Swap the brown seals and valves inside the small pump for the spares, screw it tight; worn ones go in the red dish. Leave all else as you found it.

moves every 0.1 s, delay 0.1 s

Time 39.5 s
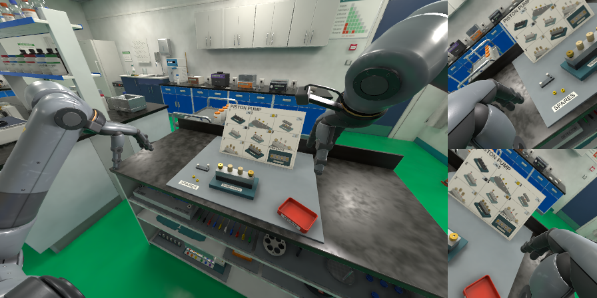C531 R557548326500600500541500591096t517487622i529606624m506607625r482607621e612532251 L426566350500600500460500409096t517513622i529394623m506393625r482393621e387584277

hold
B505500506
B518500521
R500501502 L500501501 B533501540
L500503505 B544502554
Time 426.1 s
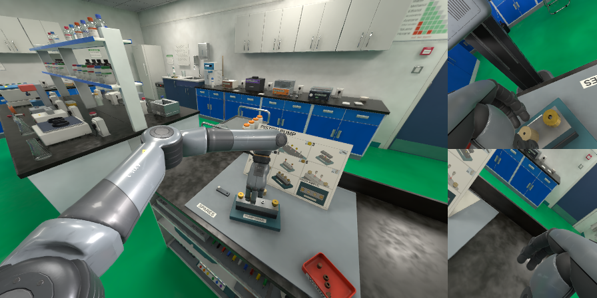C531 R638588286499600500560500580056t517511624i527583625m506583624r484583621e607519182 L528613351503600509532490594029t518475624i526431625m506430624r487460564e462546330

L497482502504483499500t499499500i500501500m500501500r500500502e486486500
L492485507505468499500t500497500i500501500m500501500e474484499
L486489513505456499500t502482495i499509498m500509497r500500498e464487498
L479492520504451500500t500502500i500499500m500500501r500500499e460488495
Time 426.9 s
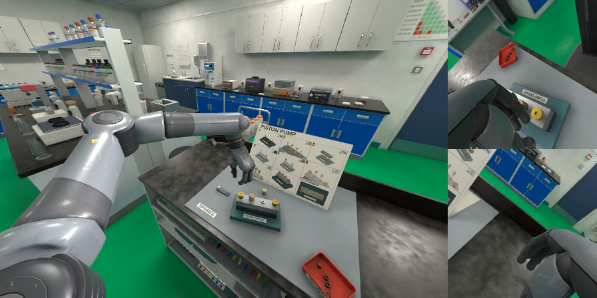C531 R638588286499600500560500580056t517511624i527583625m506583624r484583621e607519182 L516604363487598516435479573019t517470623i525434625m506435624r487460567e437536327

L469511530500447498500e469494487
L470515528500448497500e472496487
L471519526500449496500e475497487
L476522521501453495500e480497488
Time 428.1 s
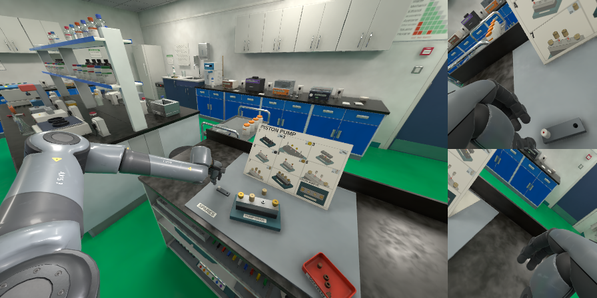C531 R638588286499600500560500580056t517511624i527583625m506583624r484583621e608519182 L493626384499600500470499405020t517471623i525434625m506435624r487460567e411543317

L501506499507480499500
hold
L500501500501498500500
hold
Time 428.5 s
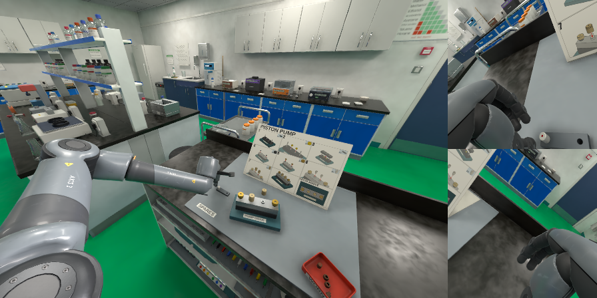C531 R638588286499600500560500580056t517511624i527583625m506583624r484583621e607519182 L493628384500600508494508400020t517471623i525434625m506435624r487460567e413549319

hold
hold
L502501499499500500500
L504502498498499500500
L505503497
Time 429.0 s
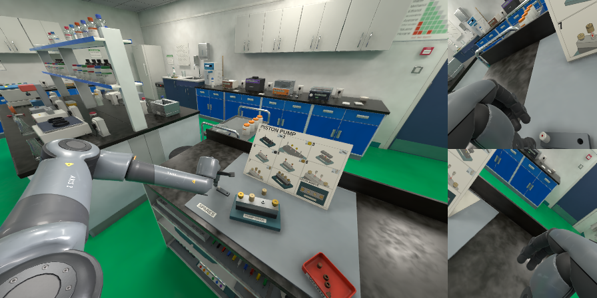C531 R638588286499600500560500580056t517511624i527583625m506583624r484583621e607519182 L493628384500600508495508400020t517471623i525434625m506435624r487460567e413549319

L505505497
L505508497
L504508498
L502508499
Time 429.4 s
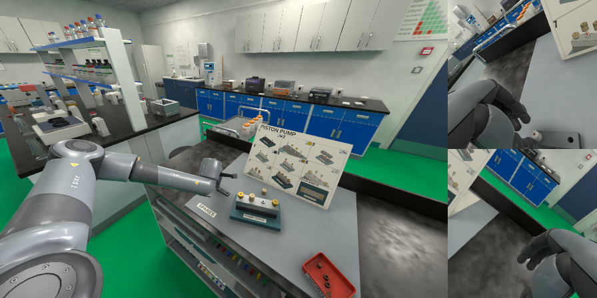C531 R638588286499600500560500580056t517511624i527583625m506583624r484583621e607519182 L495630382500600506495506400020t517471623i525434625m506435624r487460567e415550320

L501508499
L500508499
L500506500t500498500i500504499m500502500
L500504500t500496500i499506499m500505500
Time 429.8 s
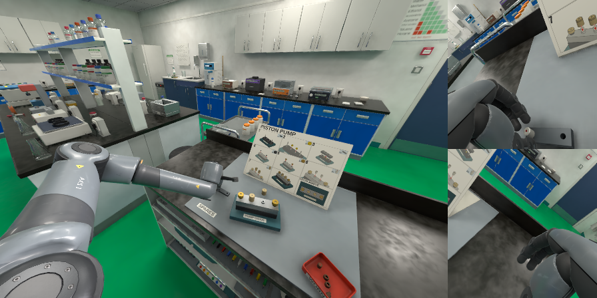C531 R638588286499600500560500580056t517511624i527583625m506583624r484583621e607519182 L496634382500600506495506400020t517471623i525434625m506435624r487460567e416552321

L500502500i500505500
Lt500497500i500503500m500505500
L500500500t500497500i500504500m500505500
Li500504500m500505500
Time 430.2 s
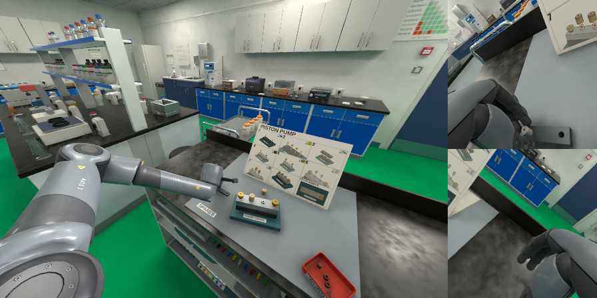C531 R638588286499600500560500580056t517511624i527583625m506583624r484583621e607519182 L496635382500600507495507400011t517467623i525440624m506440624r487460567e416553321

Lt499497500i500504500m500505500
Lt500501500i500499500m500505500
Lt500498499i500502499m500500499
Lt501494498i500504498m500501498r500500498
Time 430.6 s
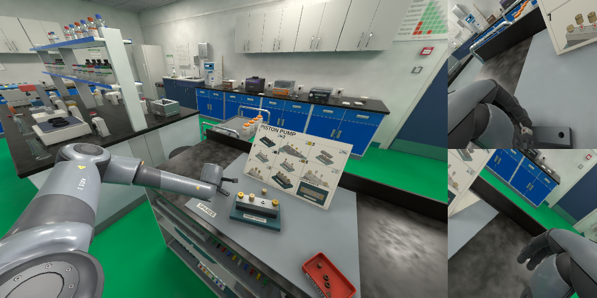C531 R638588286499600500560500580056t517511624i527583625m506583624r484583621e607519182 L496635382500600507495507400005t517466623i524442625m506447625r487460567e416553321

Lt501491497i500506498m500502498r500500497
L500497500500501500500t501497499i500503499m500500499r500500497
L500490500500502500500t501497499r500500497
L501479499500505500500t501496499i500504499r500500497
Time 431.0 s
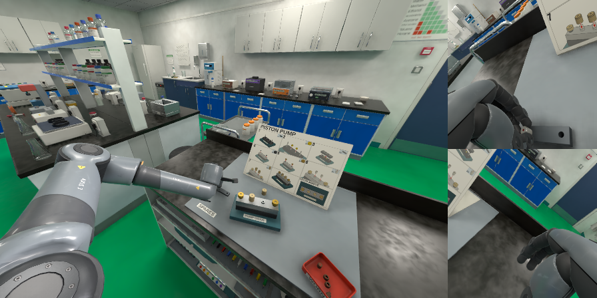C531 R638588286499600500560500580056t517511624i527583625m506583624r484583621e607519182 L496635382500600506495506400003t517464622i524442624m506447623r487460564e416553321

L503468498500510500500t501494499m500501500r500500497e491480493
L509459493500513499500r500500497
L518452486500515499500r500500497
L528455479499516500500i500506499m500502500
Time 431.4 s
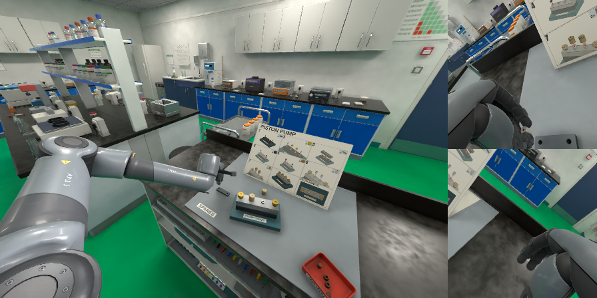C531 R638588286499600500560500580056t517511624i527583625m506583624r484583621e607519182 L498622381501600507482507402003t517464623i524442625m506447623r487460560e412546318

L537462473499517500500t501494498i499506498r500499498
L543472468500517500500e511489505
L545482466500516500500e517492509
L548489464499516500500m500502499r500499499e520496512
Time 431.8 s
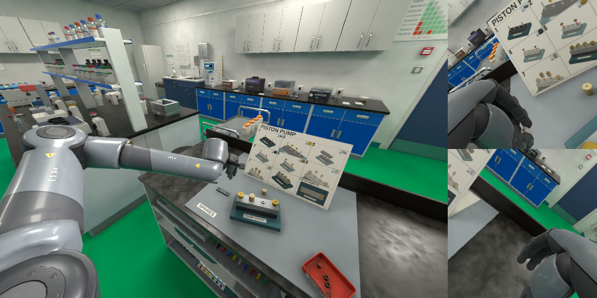C531 R638588286499600500560500580056t517511624i527583625m506583624r484583621e607519182 L513605369503600506458507410003t517464623i524443625m506448623r487459558e414540318

L548496464499516500500e524500514
L545502466500516500500e526504514
L539508470500514499500e523506512
L528513479500509499500
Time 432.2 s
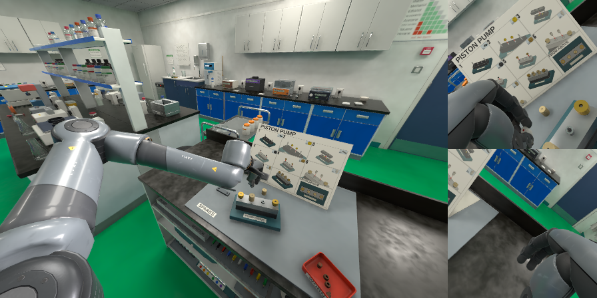C531 R638588286499600500560500580056t517511624i527583625m506583624r484583621e607519182 L532602353503600505437506423003t517464623i524443625m506448623r487458557e424539324

L514517489500505500500
L504518496
L500515499
L499510500
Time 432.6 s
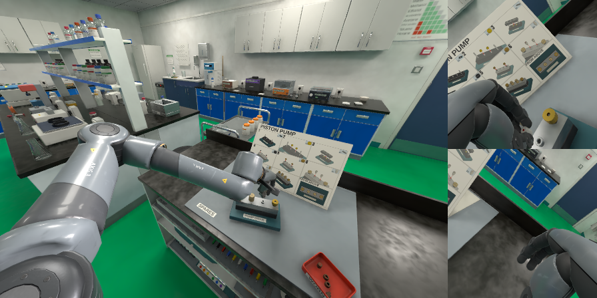C531 R638588286499600500560500580056t517511624i527583625m506583624r484583621e607519182 L540609347504600505430506429003t517464623i524443625m506448623r487458557e430543327

hold
hold
Lt502493499r500499500
L500500500
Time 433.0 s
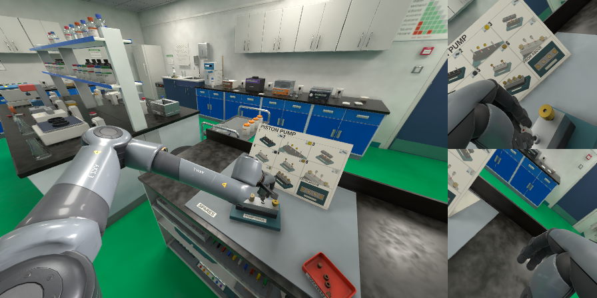C531 R638588286499600500560500580056t517511624i527583625m506583624r484583621e607519182 L540612347504600505430506429003t517464623i524443625m506448623r487458557e430545327

L500501500
L500504501
L499506501500501499500
L499506500
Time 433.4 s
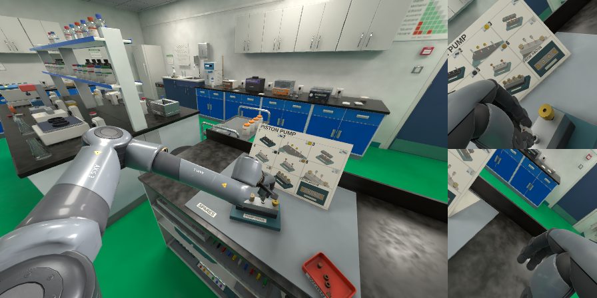C531 R638588286499600500560500580056t517511624i527583625m506583624r484583621e607519182 L540612347504600505430506429002t517464623i524442625m506448623r486457557e430545327

L500505500
L500505500
L500505500
L500505500
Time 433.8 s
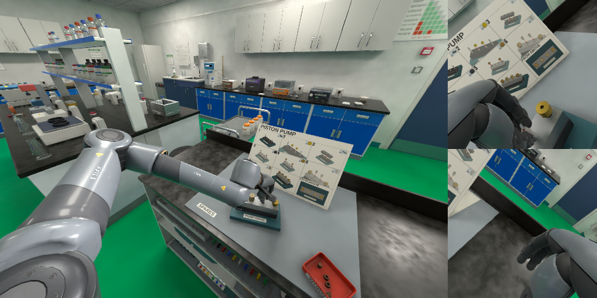C531 R638588286499600500560500580056t517511624i527583625m506583624r484583621e607519182 L540615347506600504429507430002t517464623i524442625m506448623r486457557e430547327

hold
hold
hold
L500500500
